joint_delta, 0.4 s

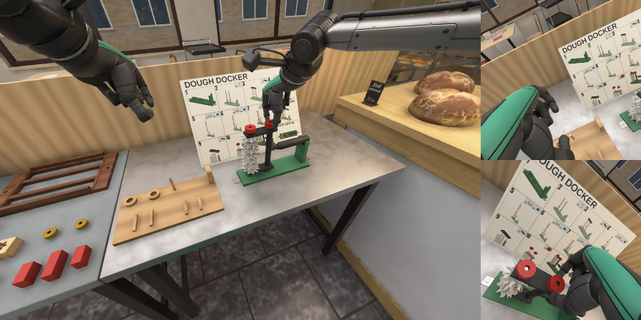R joints 131 20 -108 78 95 -55 37, 653 15 191, 0 1 -100, 91 41 0, 13, tips 13 28 124, 17 67 125, 7 44 69, -10 42 62, -21 41 57. L joints 133 72 -83 125 80 -94 85, 496 243 281, 13 -23 -96, -87 -50 0, 25, tips 16 -19 106, 16 -75 108, 7 -44 74, -10 -40 66, -21 -40 59. Torso joints 134. Base. Head 10 24. Camera 213 16 418, 75 16 -64, 17 -98 -5

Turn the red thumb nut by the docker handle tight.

R500500500500500500501508t501495500i499505500m500500500r500500500l500500500 Lt500500500m500500500r500500500l499500499 B500500500 E499500
